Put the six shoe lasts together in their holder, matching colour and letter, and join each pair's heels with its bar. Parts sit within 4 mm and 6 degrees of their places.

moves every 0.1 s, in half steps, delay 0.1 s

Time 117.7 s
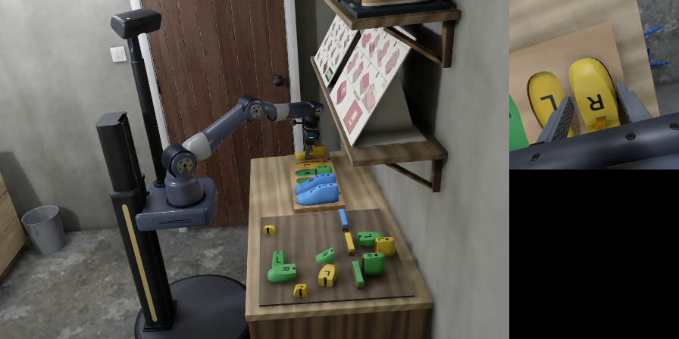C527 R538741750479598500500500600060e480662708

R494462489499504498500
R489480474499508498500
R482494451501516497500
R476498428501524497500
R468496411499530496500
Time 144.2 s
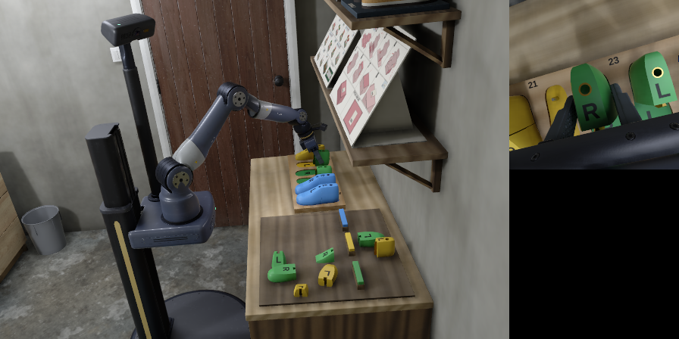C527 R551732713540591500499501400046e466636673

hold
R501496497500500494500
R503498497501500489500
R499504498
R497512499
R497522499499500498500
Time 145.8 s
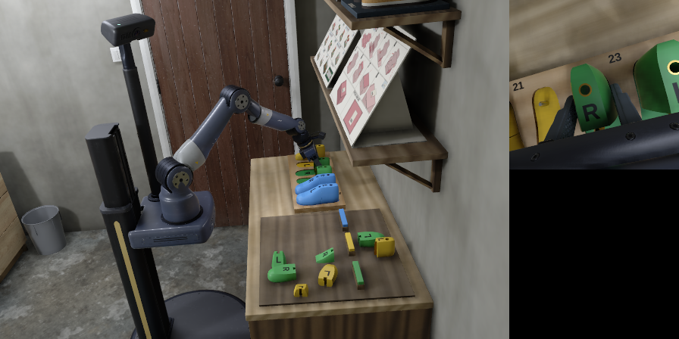C527 R552741713545589500499501400046e468640675

R499502498500500500500
hold
hold
hold
R497496497
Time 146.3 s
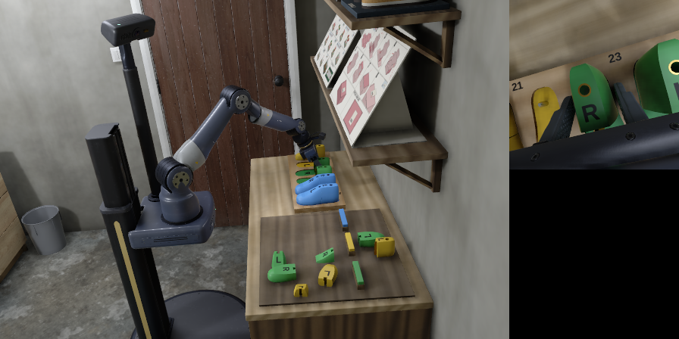C527 R552742713545589500499500400058e468640675

R497494497
R499482498
R499464498
R497440499
R499424496
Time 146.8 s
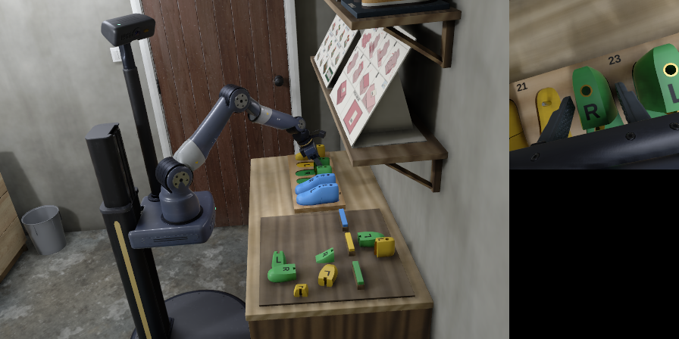C527 R552738713545589501499501400058e467638674

R501424489
R503436476
R506458449499500503500
R510484423499500504513
R514496404500500506500
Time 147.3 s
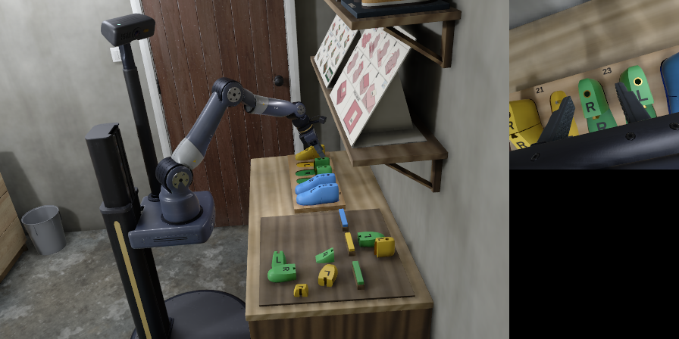C527 R553721705544590500500500400058e463629666

R516498396500500506500
R515500394500500506500
R514500392500500506500
R515498394500500506500
R515498394500498506500
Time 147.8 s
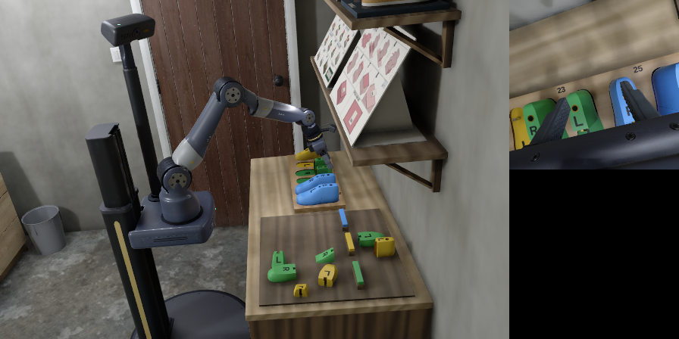C527 R558721677539592501500501400071e465626652

R513500394499498504500
R514500392499500504500
R514498392500500506500
R515498394500500506500
R515500394499500504500
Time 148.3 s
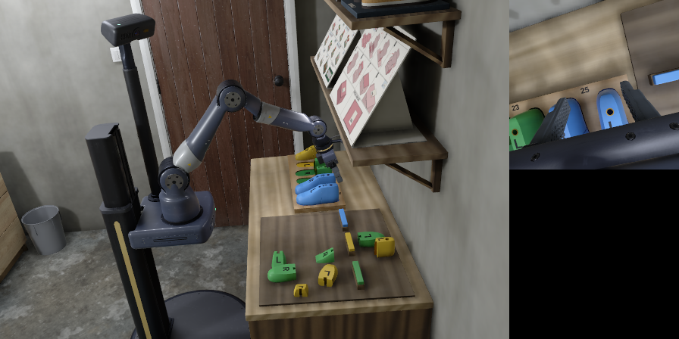C527 R561721651534594501501501400071e468626641

R515500394497500505500
R515498394498500507500
R513498394500500506500
R514500392500498506500
R515500394499498504500
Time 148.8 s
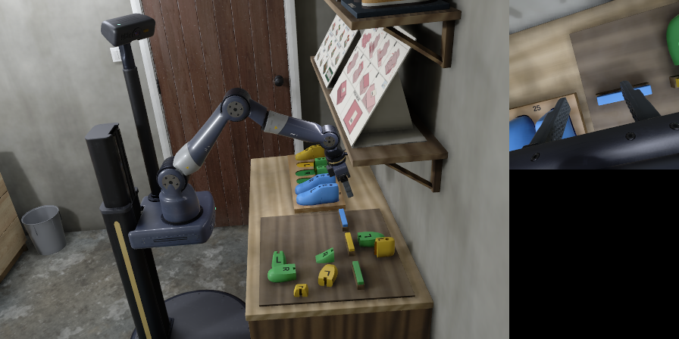C527 R566721619528596501502501400071e474632625

R516498396499500504500
R514498396499500504500
R514500396500500506500
R513506401497500505500
R511522418497500505500
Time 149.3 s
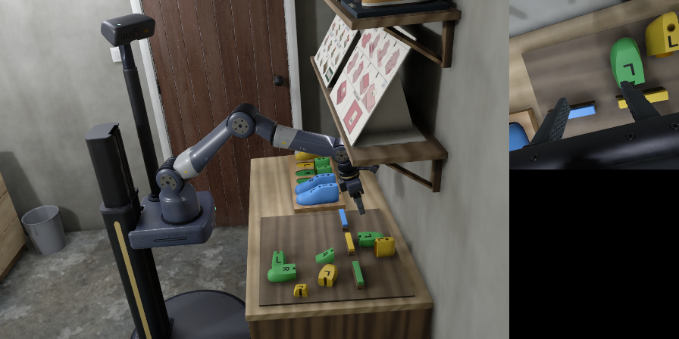C527 R570722593523597502503501400071e478641614

R508540442
R504556467
R501560489
R497546499
R498530501
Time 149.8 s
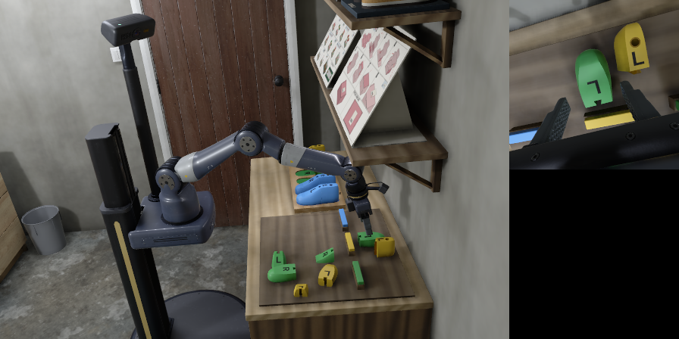C527 R572735579521598501503500400071e484654606

R498514501
hold
R498498501
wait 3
R498498501
R499498503
hold
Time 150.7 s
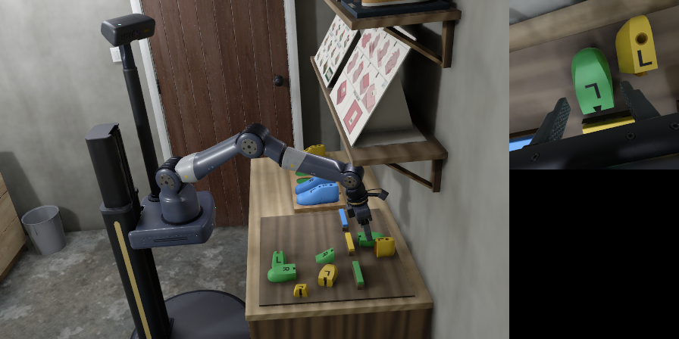C527 R572738579521598501503500400071e484655606

hold
hold
R498516501
R499534503
R499538503
R498526501500500500460
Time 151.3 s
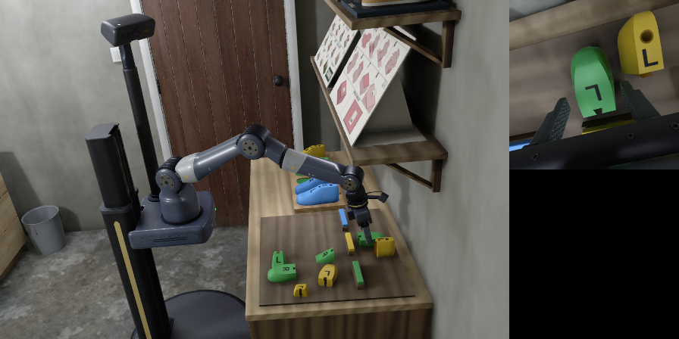C527 R572742580521598501503500400071e485656606

R498514501500500500460
R498504501500500500460
R498500501500500500460
R498500501500500500490
R498500501500500500490
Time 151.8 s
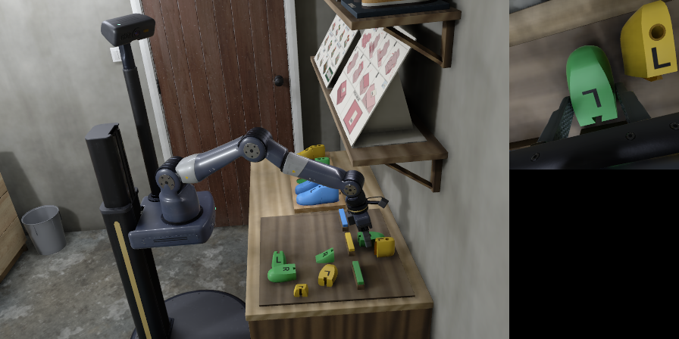C527 R572745580521598501503500400057e486658606

R498500501500500500490
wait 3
R498484501
R498466501
R500436500499498498500
R497416505500496500500
R494408515500488500500
R492416526500480500500
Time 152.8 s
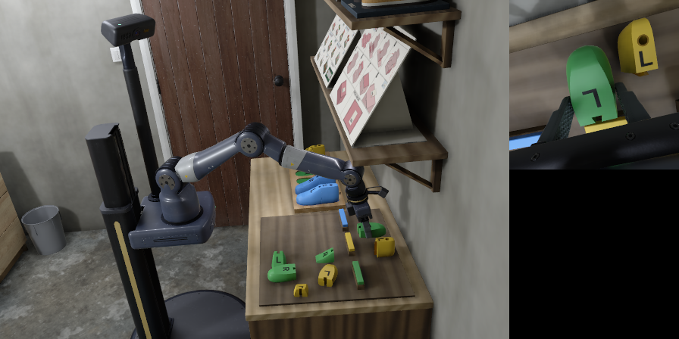C527 R572731581521598501505500400057e483651608

R487434538502472499500
R486458547502466499500
R485478549500462500500
R485492549500462500500
R483498550500464500500
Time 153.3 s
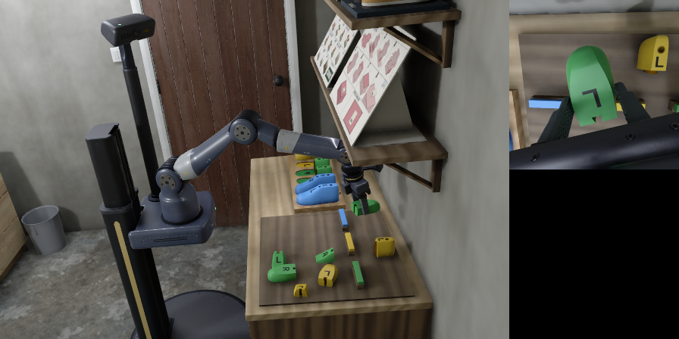C527 R569719591520598507531500405057e479643611

R483496550500464500500
R483496550500462500500
R484498547500462500500
R483500550500462500500
R482498548500464500500
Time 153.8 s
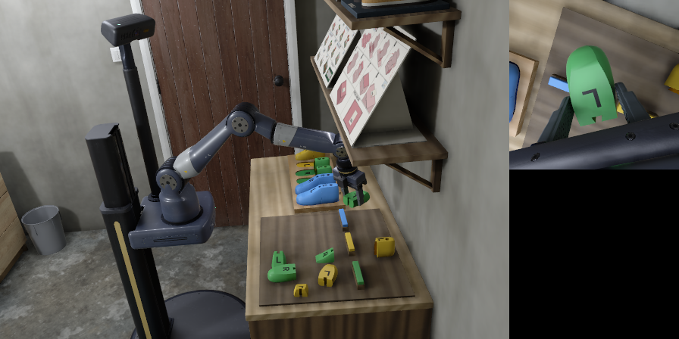C527 R565719606516598513565500424057e477638617

R482496548500464500500
R482498548500462500500
R482498548502462499500
R483496550502462499500
R482496548500464500500
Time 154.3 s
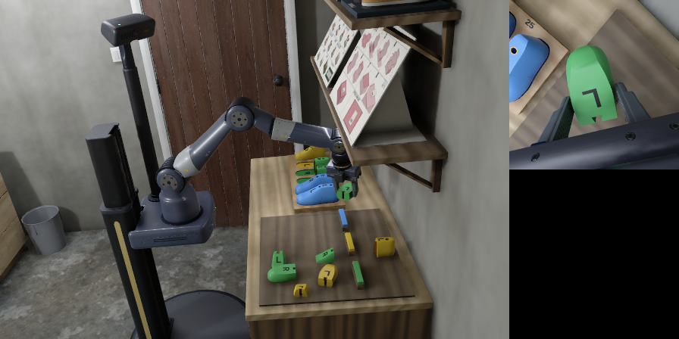C527 R561719618511598518586500449057e476636622

R482498548500464500500
R482498548501462502500
R484498547501462502500
R484498546500462500500
R482498546500464500500
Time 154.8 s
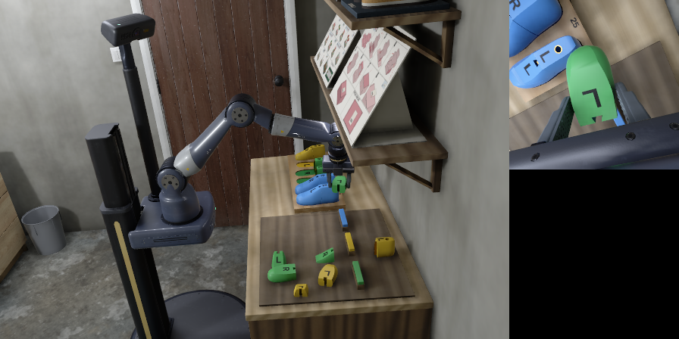C527 R557719632502598520599501485057e476634628

R482498546500464500500
R482498546502462499500
R482498546502462499500
R484496547500462500500
R484496547500464500500
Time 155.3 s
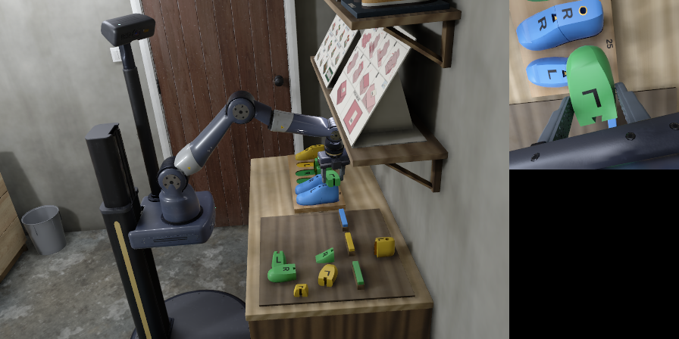C527 R553719644496598520598500518057e475634633

R482498546500464500500
R482498546500462500500
R484498546502462499500
R484498546502462499500
R483498544500464500500
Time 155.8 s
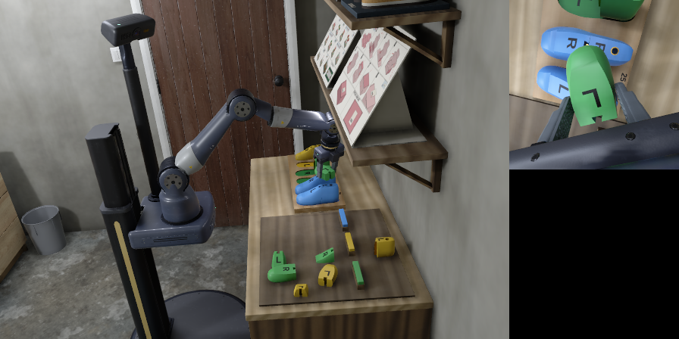C527 R548719658489598517584500554057e475634641

R484498546500464500500
R484498546500462500500
R481498544500462500500
R483498544502464499500
R484496546502464499500
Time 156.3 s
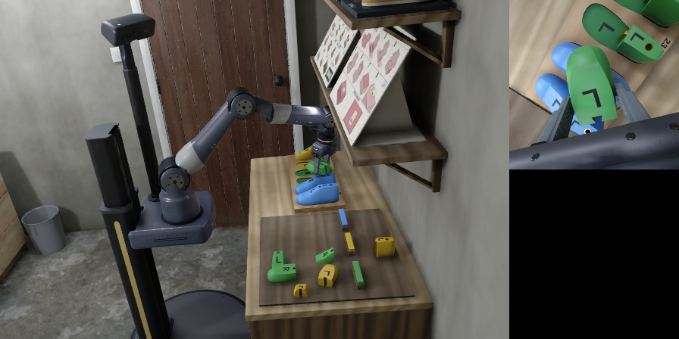C527 R545719670484598512563500578057e475635647

R484496546500462500500
R483498544500462500500
R483498544500464500500
R485498543500464500500
R485498543500462500500
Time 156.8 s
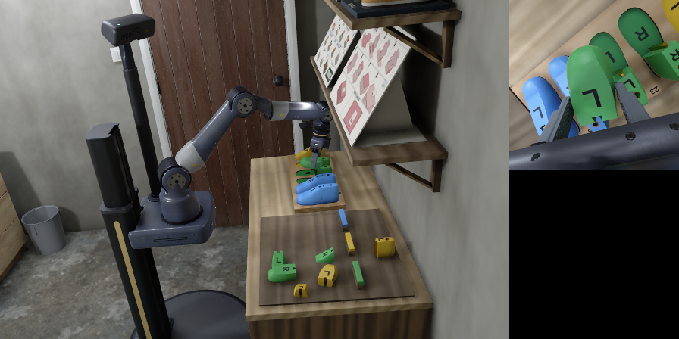C527 R540719684481598505529500596057e475637657

R486498540502466499500
R487498536502470499500
R489506523500478500500
R494512513500488500500
R497508503
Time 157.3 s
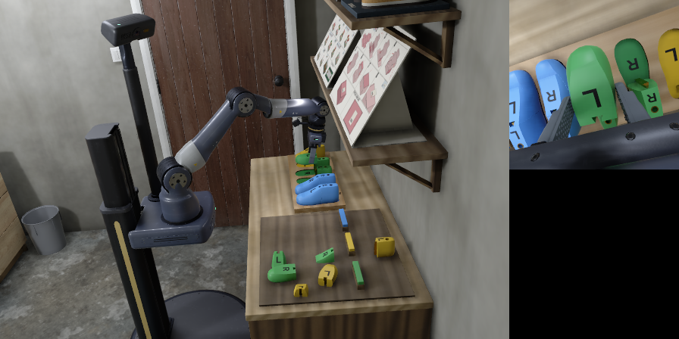C527 R538720693480598500502500600057e474640662

hold
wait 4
R497498497
hold
hold
R497510497500498500500
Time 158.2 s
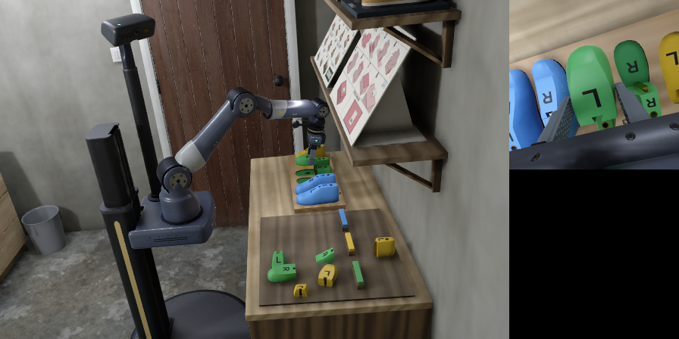C527 R537721693480598500501500600057e474640662

R496522495
R497530497
R497528499
R497524499
R497520497
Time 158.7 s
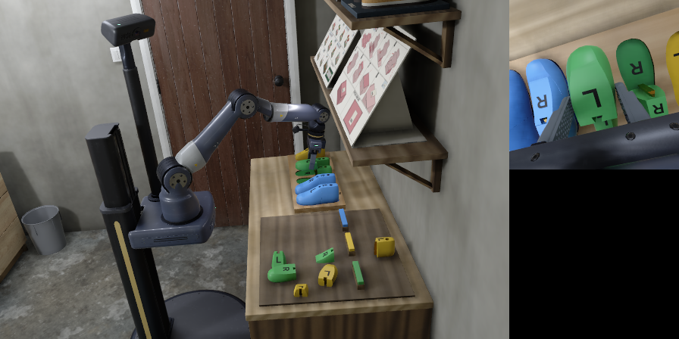C527 R537727693480598500500500600057e475641663

R499524496
R499530498
R499536498
R497538499
R497534499
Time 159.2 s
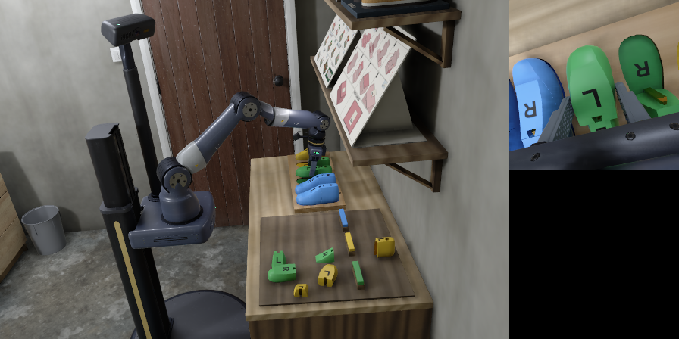C527 R537737693480598500500500600057e478646664

R497528499
R497520499
R497512499
hold
hold
